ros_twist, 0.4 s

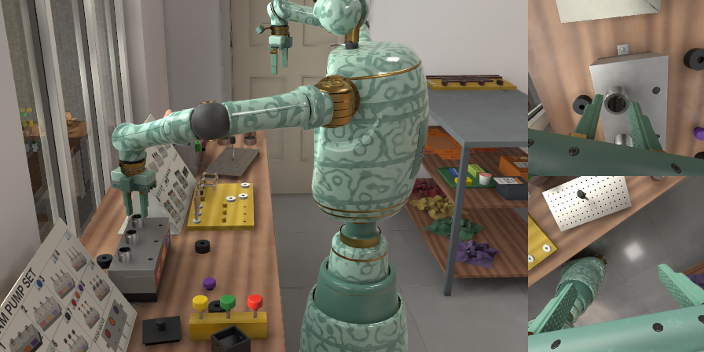R 404 -429 365, 0 0 -100, 0 -100 0, 110. L 553 383 117, 0 1 -100, -100 0 0, 36. Base. Camera -251 1640 807, 30 -88 -37, -95 -33 0

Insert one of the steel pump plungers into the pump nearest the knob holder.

right_twist: {linear: {x: 0.000, y: 0.000, z: 0.000}, angular: {x: 0.00, y: 0.00, z: 0.00}}
right_gripper: {position: 0.110}
left_twist: {linear: {x: -0.022, y: -0.060, z: 0.048}, angular: {x: 0.00, y: 0.00, z: 0.00}}
left_gripper: {position: 0.033}
cmd_vel: {linear: {x: 0.000, y: 0.000}, angular: {z: 0.000}}
